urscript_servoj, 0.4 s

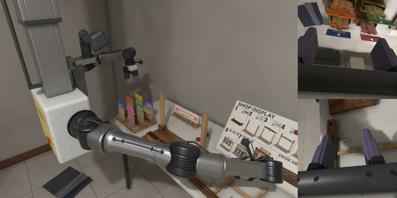R joints 95 66 -125 44 -13 102 -118, 486 -579 149, 0 87 -49, 100 -2 -3, 48. L joints 107 45 -89 100 104 -101 56, 518 230 304, 0 0 -100, 0 -100 0, 94. Torso joints 188. Camera -167 -934 801, 52 73 -44, 80 -59 -4
servoj([1.6660, 1.1469, -2.1837, 0.7670, -0.2224, 1.7836, -2.0546]) # right
rq_move(124) # right
servoj([1.8625, 0.7866, -1.5514, 1.7382, 1.8152, -1.7562, 0.9769]) # left
rq_move(0) # left
set_torso([0.188])

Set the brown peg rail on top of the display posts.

servoj([1.7701, 1.2884, -2.1543, 0.9573, -0.6041, 1.6020, -1.9926]) # right
servoj([1.8631, 0.7862, -1.5514, 1.7372, 1.8153, -1.7571, 0.9764]) # left
